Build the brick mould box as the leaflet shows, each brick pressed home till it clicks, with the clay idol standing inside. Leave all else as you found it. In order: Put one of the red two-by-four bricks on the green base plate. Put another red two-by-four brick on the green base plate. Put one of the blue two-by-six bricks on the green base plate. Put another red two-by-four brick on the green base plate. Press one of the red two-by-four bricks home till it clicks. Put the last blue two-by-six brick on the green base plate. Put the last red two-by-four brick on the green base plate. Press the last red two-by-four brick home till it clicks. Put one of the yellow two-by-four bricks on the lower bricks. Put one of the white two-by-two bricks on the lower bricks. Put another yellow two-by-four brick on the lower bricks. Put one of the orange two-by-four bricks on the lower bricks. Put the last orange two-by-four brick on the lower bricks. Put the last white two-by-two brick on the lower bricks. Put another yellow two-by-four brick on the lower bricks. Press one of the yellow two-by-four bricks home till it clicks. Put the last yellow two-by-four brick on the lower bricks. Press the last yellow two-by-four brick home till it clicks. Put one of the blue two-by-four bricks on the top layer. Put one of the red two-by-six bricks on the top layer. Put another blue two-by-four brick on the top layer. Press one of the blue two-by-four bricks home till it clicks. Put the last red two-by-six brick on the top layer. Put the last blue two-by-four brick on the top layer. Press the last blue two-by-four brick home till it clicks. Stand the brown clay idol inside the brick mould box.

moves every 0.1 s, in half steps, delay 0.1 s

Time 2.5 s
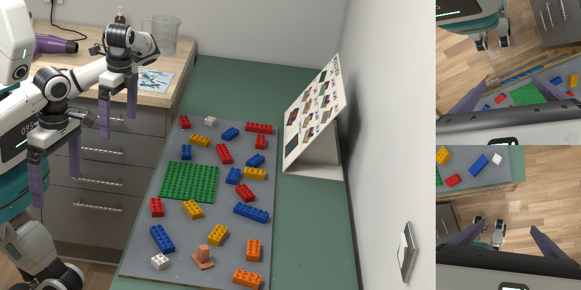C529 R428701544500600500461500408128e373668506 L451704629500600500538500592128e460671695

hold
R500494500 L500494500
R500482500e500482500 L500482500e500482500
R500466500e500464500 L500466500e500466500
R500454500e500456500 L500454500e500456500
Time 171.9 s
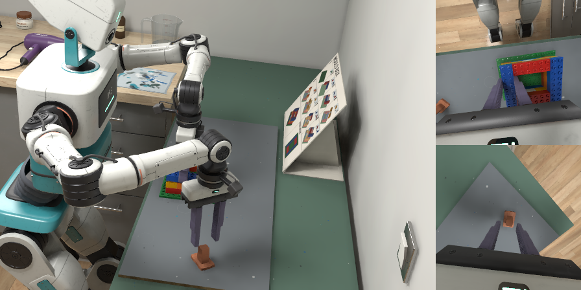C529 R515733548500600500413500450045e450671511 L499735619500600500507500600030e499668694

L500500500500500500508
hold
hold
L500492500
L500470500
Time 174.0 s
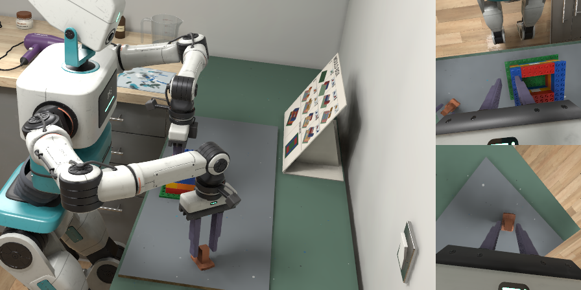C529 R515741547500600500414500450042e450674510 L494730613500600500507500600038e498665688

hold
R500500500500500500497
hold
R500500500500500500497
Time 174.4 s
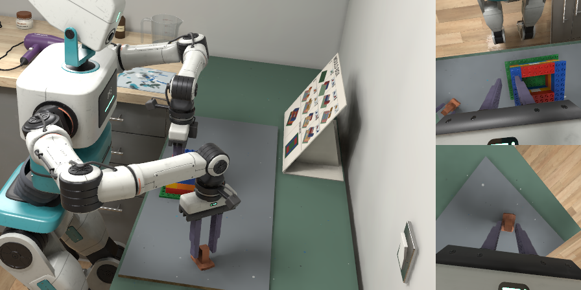C529 R515741547500600500414500450039e450674510 L494730613500600500507500600038e498665688

hold
R500500500500500500497
hold
R500500500500500500497
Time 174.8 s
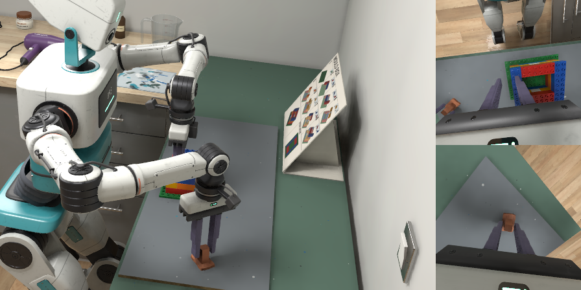C529 R515741547500600500414500450033e450674510 L494730613500600500507500600038e498665688

hold
R500500500500500500497
hold
R500500500500500500497
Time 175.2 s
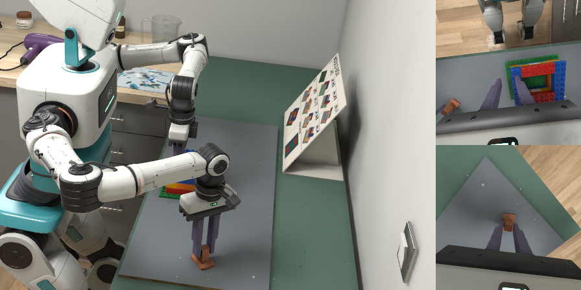C529 R515741547500600500414500450027e450674510 L494730613500600500507500600038e498665688

hold
R500500500500500500497
hold
R500500500500500500497
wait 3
R499478506 L504482518500500500510
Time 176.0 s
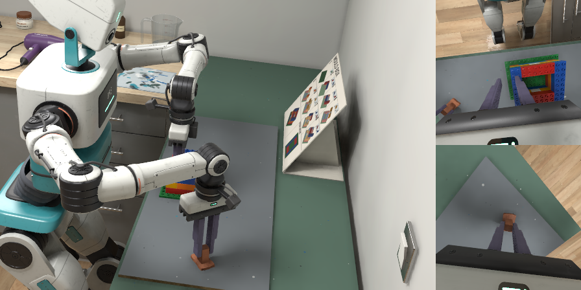C529 R515741547500600500414500450022e450674510 L494730613500600500507500600038e498665688

R498452517500502500500 L509464539
R494440546500508500500 L513460567
R492442572500514500500 L517468590
R488452588500518500500e533466528 L519476602
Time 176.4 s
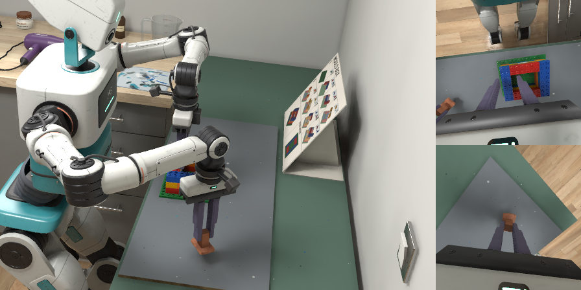C529 R514731554500600500412500453022e451671511 L497723624500600500507500600048e498662696

R488460597500520500500e538462535 L520480605
R487470599500520500500 L519484607
R488476602500520500500 L521488608e471502595
R487482604502522501500 L521490608
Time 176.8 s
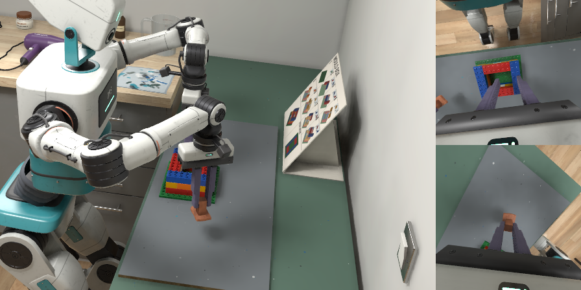C529 R511723576500600500406500467022e460664519 L501719647500600499507501600048e495663719

R487484604502522501500 L521490608
R487486604502520501500e544470563 L520494605
R487490604502520501500e539468568 L520496605
R487492604501522498500 L521498608
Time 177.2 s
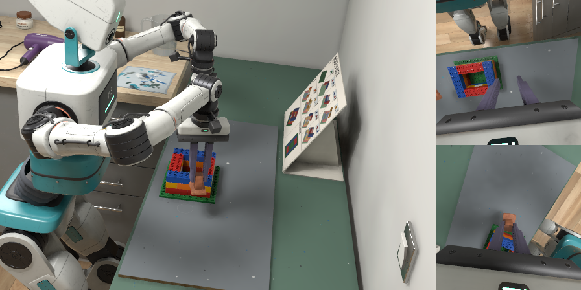C529 R509720599500600500401500483022e470658532 L506717671500600499507501600048e487666740

R487496604501522498500 L521500608
R488498606502520501500 L521504603
R487502604502520501500 L519508593e450514549
R488510588501518498500 L514512573
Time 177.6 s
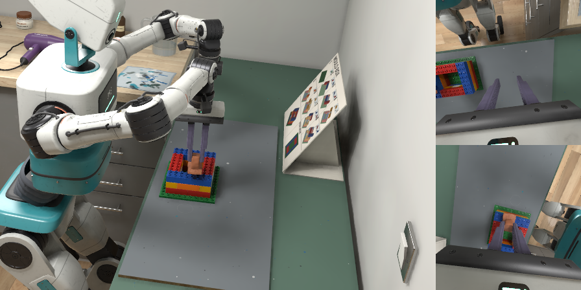C529 R505719625500600499400500501022e480652554 L511718697500600499508501600048e472672757

R491514570501514498500 L509512548
R496516538 L504508522
R499514511
R500508500
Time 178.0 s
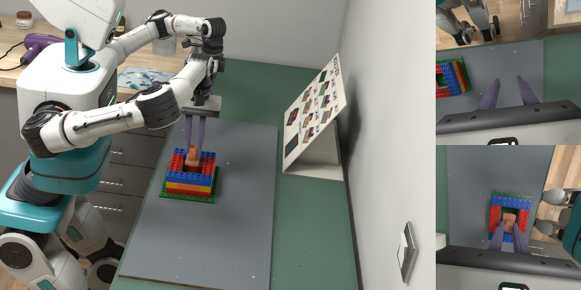C529 R504722635500600499400500508022e483652563 L512719703500600499507501600048e469673761

hold
R500502500
hold
L500500500
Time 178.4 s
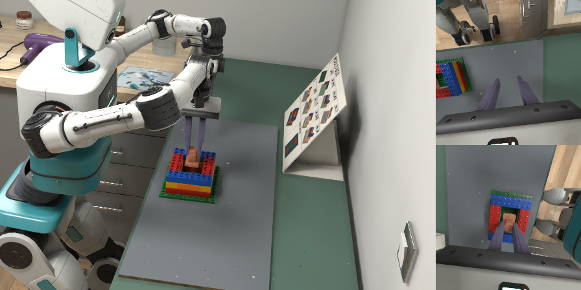C529 R504723635500600500400500508022e483653562 L512719703500600500507500600048e469673760

hold
hold
R501510498502502501500
R501522498
R500540500
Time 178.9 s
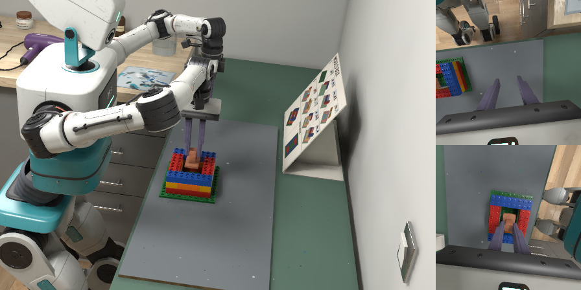C529 R504725634500600501400500508022e483653562 L512719703500600500507500600048e469673760

R500554500e508516502
R500552500
R500540500
R500528500
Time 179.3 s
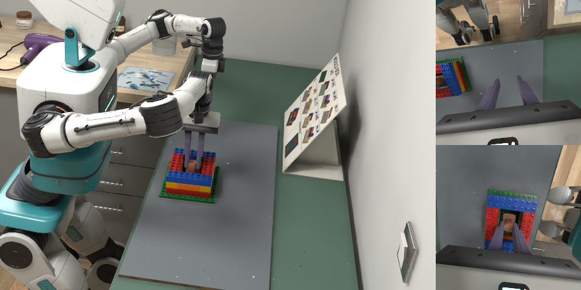C529 R504735634500600501400500508022e485657562 L512719703500600500507500600048e469673761

R500518500
R499508502
hold
hold
hold
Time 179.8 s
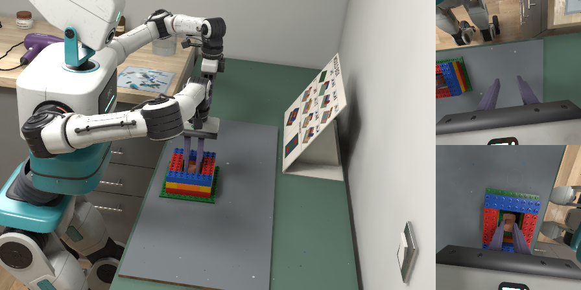C529 R504739634500600501400500508022e485659562 L512719703500600500507500600048e469673761

R500502500500500500509
R500500500
hold
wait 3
R500488500
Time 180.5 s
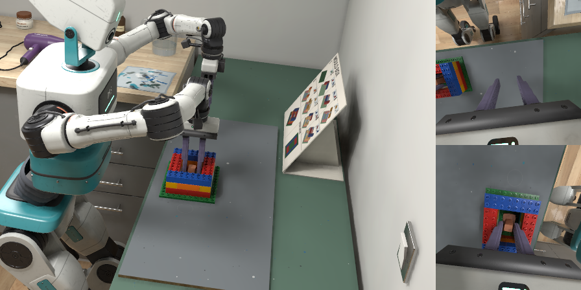C529 R504739634500600501400500508031e485659562 L512719703500600500507500600048e469673761

R500464500
R500438496
R497420489
R493414474
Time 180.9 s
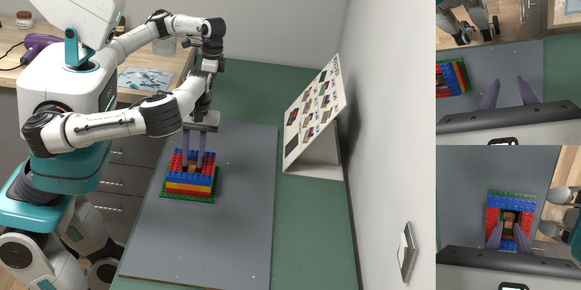C529 R504731634500600501400500508031e484656561 L512719703500600500507500600048e469673761

R486418452
R480432434
R477450418e458480429
R475468413
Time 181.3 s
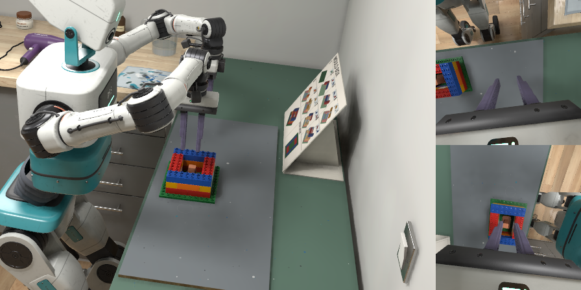C529 R501714624500600501400500508031e478649552 L512719703500600500507500600048e469673761

R475482413
R479496426499500502525
R486510448
R492514471
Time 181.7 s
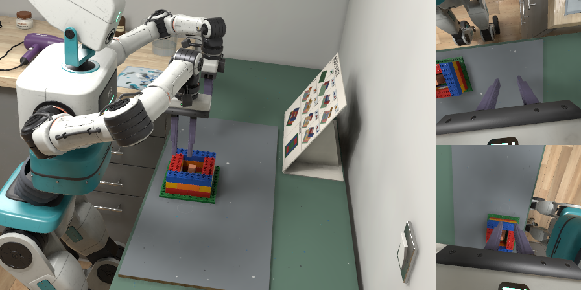C529 R496709606500600502400500508031e468649536 L512719703500600500507500600048e469673761

R497508489
hold
hold
hold
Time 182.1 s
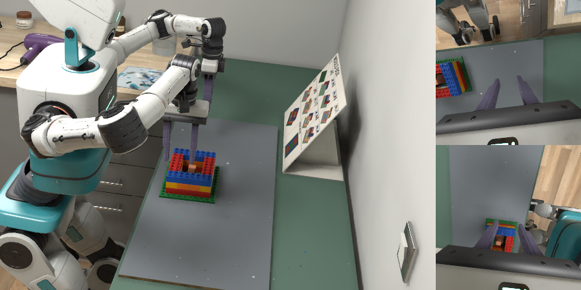C529 R495710602500600501400500508056e467651532 L512719703500600500507500600048e469673760

hold
hold
hold
hold
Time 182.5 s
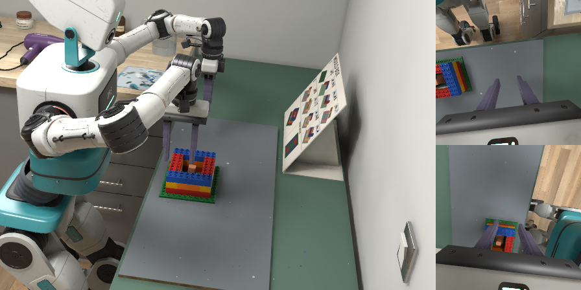C529 R495711602500600501400500508056e467651533 L512719703500600500507500600048e469673760

hold
hold
hold
hold
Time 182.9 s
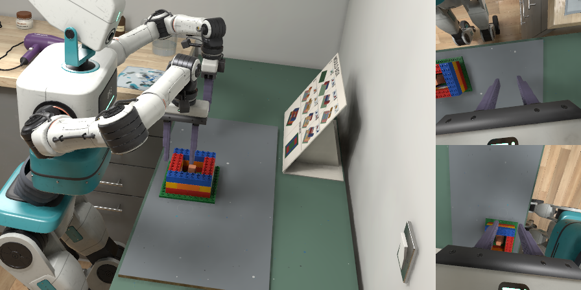C529 R495711603500600501400500508056e467651533 L512719703500600500507500600048e469673760

done
